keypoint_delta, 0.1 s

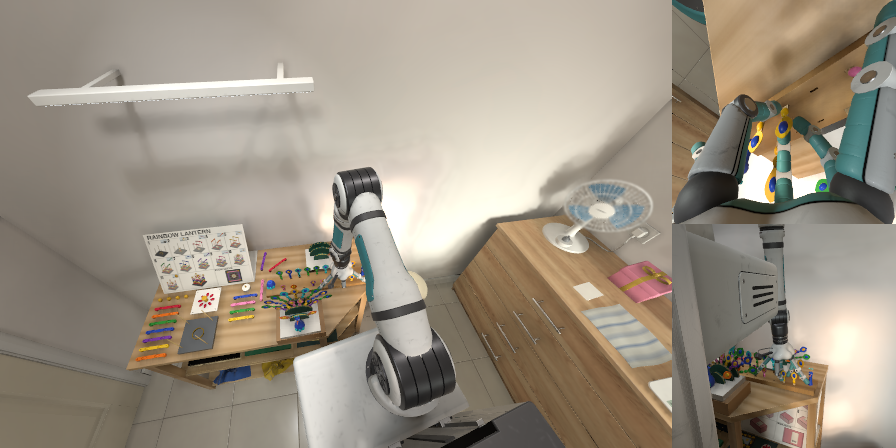R 31 981 535, 5 100 6, -14 -5 99, 22, tips 0 -19 147, 113 -37 129, 11 15 147, -11 15 147, -110 -35 132. Base. Camera 1037, 0 74 67, 100 0 0

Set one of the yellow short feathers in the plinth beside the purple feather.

R500499500499501504501501495t500502500i500500500m499498500r501498500l497499497 B500500500
